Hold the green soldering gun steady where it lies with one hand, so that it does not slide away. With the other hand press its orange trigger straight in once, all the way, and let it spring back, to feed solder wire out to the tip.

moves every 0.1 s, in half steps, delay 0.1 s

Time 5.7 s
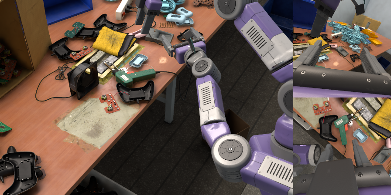C544 R494696543473596492463498593050e562638494 L525689525468508594594490533094e554690395

R502536501e500538500 L500534500e500536500
R500542500e500542500 L500542500e500542500
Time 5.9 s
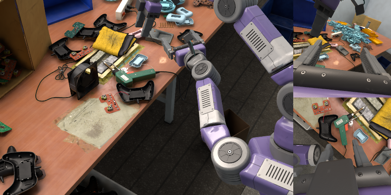C544 R494701543473596492463498593050e562643494 L525694525468508594594490533094e554695395

R500552500e500546500 L500552500e502550501
R502552501e499544502 L500552500e502550501
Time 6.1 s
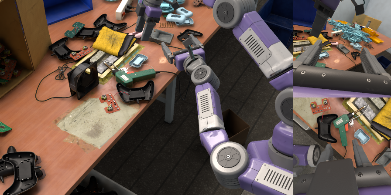C544 R494706543473596492463498593050e562648494 L526699525468508594594490533094e554701395

R500550500e500544500 L500550500e500548500
R500544500e500544500 L500544500e500544500
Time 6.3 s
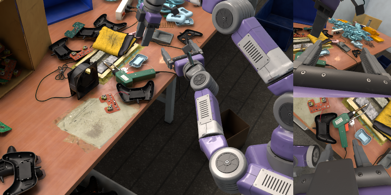C544 R494711543473596492463498593050e562650494 L526704525468508594594490533094e554704395

R500544500e499546502 L500544500e500546500
R500544500e499546502 L500544500e500544500
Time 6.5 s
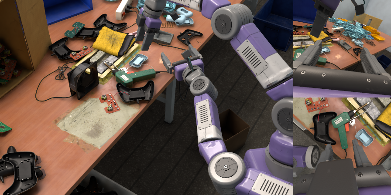C544 R494716543473596492463498593050e562655494 L526709525468508594594490533094e554709395

R500544500e500544500 L500544500e500544500
R500544500e500544500 L500544500e500544500
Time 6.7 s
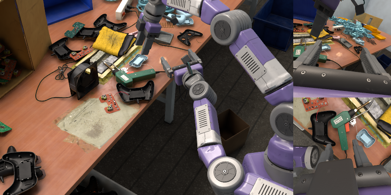C544 R494722543473596492463498593050e562663494 L526715525468508594594490533094e554716395

R500542500e500544500 L500544500e500544500
R500542500e500544500 L500544500e500542500
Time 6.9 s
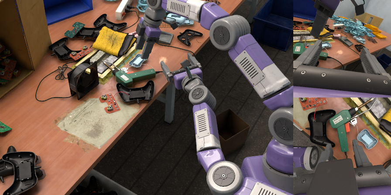C544 R494726543473596492463498593050e562665494 L526719525468508594594490533094e554719395

R500544500e500544500 L500544500e500544500
R500544500e500544500 L500542500e500544500
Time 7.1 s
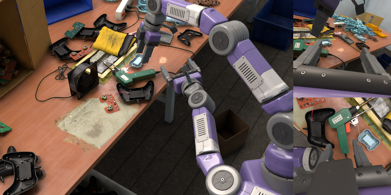C544 R494730543473596492463498593050e562670494 L526723525468508594594490533094e554723395

R500544500e500544500 L500542500e500544500
R500538500e500544500 L500538500e498540499
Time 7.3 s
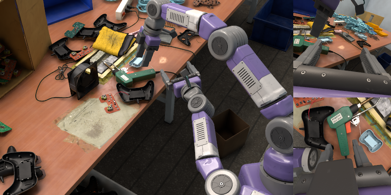C544 R494735543473596492463498593050e562675494 L526728525468508594594490533094e554728395

R500530500e498542499 L500530500e498532499
R500518500e498526499 L500518500
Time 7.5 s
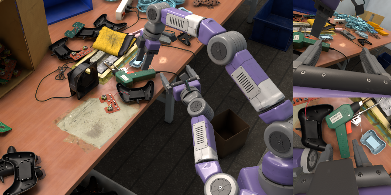C544 R494740543473596492463498593050e562682494 L525733525468508594594490533094e554734395

R500506500
hold
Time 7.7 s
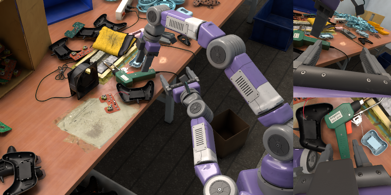C544 R494741543473596492463498593050e562683494 L525734525468508594594490533094e554735395

hold
hold
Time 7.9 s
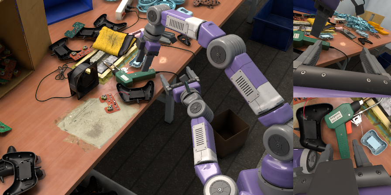C544 R494740543473596492463498593050e562683494 L526733525468508594594490533094e554735395

hold
R498508499
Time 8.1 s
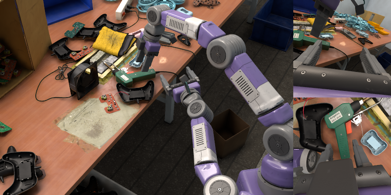C544 R494741543473596492463498593050e562683494 L526734525468508594594490533094e554735395

R496518498499498497500 L499502502e500494500
R494530499500498496500 L496506503e499492502
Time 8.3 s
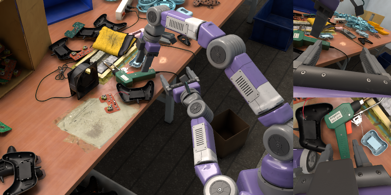C544 R494742543473596492463498593050e562683494 L526734525468508594594490533094e554735395

R494538499503500495500 L496508504e501494503
R496538498503500495500 L496510504e502494505
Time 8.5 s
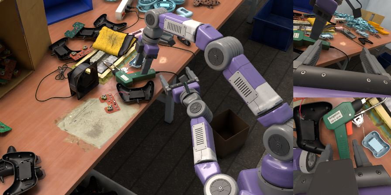C544 R493747543476597492463498593050e560686494 L525735525468508594594490533094e554734396

R496534498 L495508506e505498507
R497532501 L494512508e507500508
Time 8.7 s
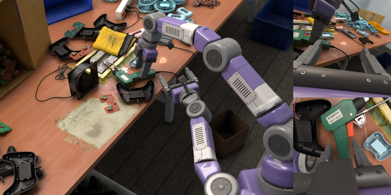C544 R493750542477597493462498593050e559687494 L524735526468508594594490533094e554734396

R500528500500500500492 L492516507499498502500e507500508
R500520500 L492514507e507498508
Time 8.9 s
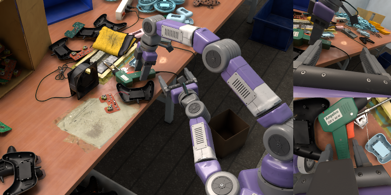C544 R493754542477597492462498593050e559688494 L523737527468508594594490533094e555734397

R500510500500500500460 L494512508e508500511
R500506500500500500460 L494514508e509502509
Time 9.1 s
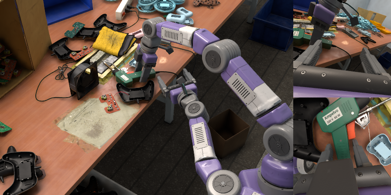C544 R493755542477597492462498593050e559689495 L523738528467508594594491533094e556733399

R500502500500500500460 L494514508
R500500500500500500464 L493510510
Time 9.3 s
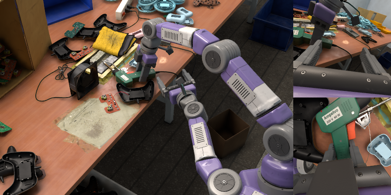C544 R493755542477597493462498593032e559689495 L522740528467508594594491533094e557734400

L492510512
R499500497500502500500 L494508512
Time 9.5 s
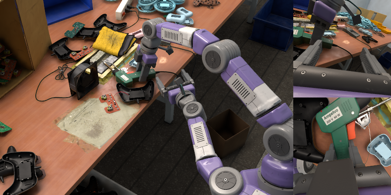C544 R493755542477597492462498593032e559689495 L521741529467508594594491533094e557734401

R499500493500506500500 L495508513
R500500487500514500500 L493506514499498502500
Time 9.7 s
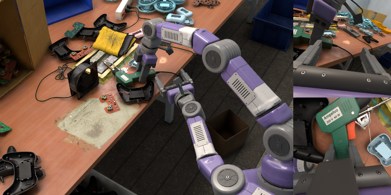C544 R493755542477597493464498593032e559688495 L521741531467508594594491533094e559734403

R500500482500520500500 L495504515
R500500478500524500500 L495502515
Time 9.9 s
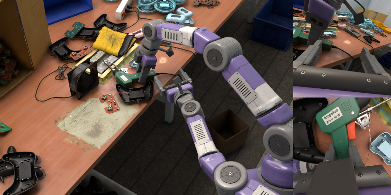C544 R493755540477597494469498595032e560686494 L520742532467508594594491534094e561733405

R499500475500526500500 L494502512
R498500477500524500500 L495502509
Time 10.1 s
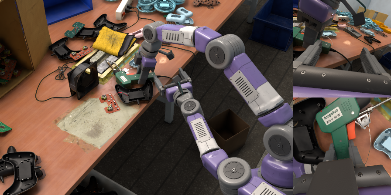C544 R493755538476597496479498598032e561682492 L519743534467508594594491534094e564732408

R501500480500522500500 L496502507
R500500487500516500500 L499502506
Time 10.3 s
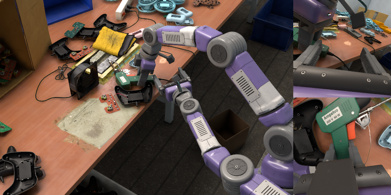C544 R493755535476597499488498599032e561678490 L519743535467508594594491534094e566732410

R500498491500510500500 L500500504
R498498495500506500500
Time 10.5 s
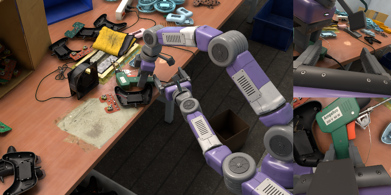C544 R493755534476597500494498600032e562676488 L519743536467508594594491534094e568731412

hold
L498500499
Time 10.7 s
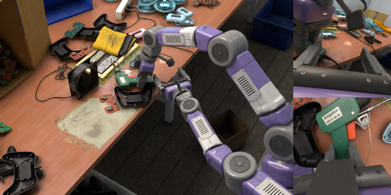C544 R493755534476597500495499600032e562676488 L519743536467508594594491534094e569731412

hold
hold
hold
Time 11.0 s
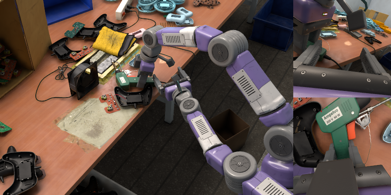C544 R493755534476597500495499600032e562676488 L519743536467508594594491534094e569731412

hold
hold
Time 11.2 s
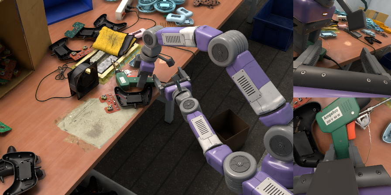C544 R493755534476597500495499600032e562676488 L519743536467508594594491534094e569731412

hold
hold
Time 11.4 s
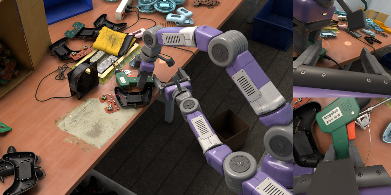C544 R493755534476597500495499600032e562676488 L519743536467508594594491534094e569731412

hold
R498498499500502500500 L499502502
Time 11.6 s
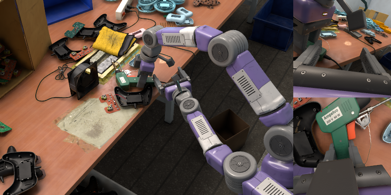C544 R493755534476597500495499600032e562676488 L519743536467508594594491534094e569731412

R498498499500504500514 L497506501
L498510504
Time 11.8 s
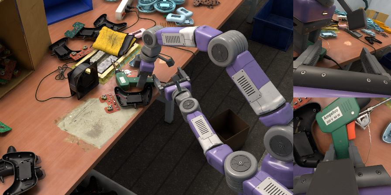C544 R492755534477597500496499600032e562676488 L519743536467508594594491534094e569731413

L496512503
L499514502
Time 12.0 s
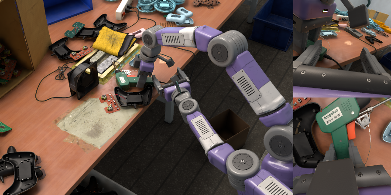C544 R492755534477597501497498600032e561676488 L518744536467508594594491534094e571731414

L498514499
hold
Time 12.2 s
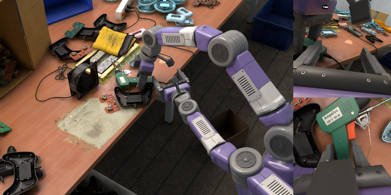C544 R492755534476597501497498600046e561675488 L518746536467508594594492534094e574731416

L500508500
hold
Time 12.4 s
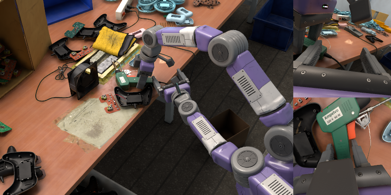C544 R493755533476597501497498600046e562675488 L518746536467507594594492534094e575731417

hold
hold
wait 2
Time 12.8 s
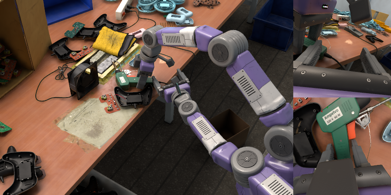C544 R493755533476597501497498600046e562675488 L518746536467507594594492534094e575731417

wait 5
Le504498506
hold
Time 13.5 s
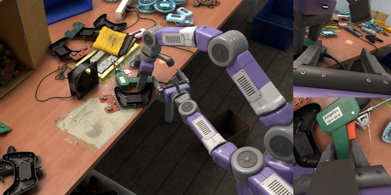C544 R493755533476597501497498600046e562675488 L518746536467507594594492534094e576731417

hold
hold
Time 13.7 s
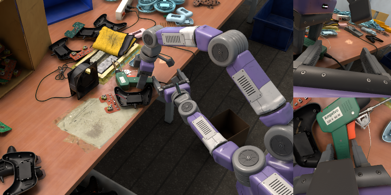C544 R493755533476597501497498600046e561675488 L518746536467507594594493534094e576731418

hold
R500500500500500500512 L500508500
L500510500
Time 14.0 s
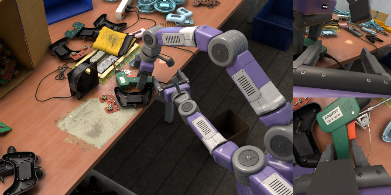C544 R493755533476597501497498600046e561675488 L518746536467507594594493534094e576731418

R499500502 L500512500
R499500506
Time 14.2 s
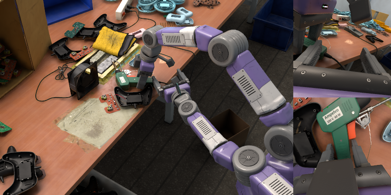C544 R493755533476597501497498600052e562675488 L518746536467507594594493534094e577731418

R499500511
R499502511500502500500
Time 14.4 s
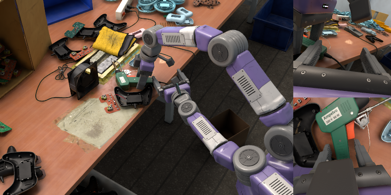C544 R492754535476597501497498600058e561676488 L518746536467507594594493534094e577731418

R495502509500504500500
R490500506500506500500
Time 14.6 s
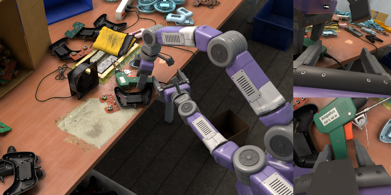C544 R492755535476597501498498600058e561676488 L518746536467507594594493534094e577731418

R486500502500506500500
R482502500500504500500
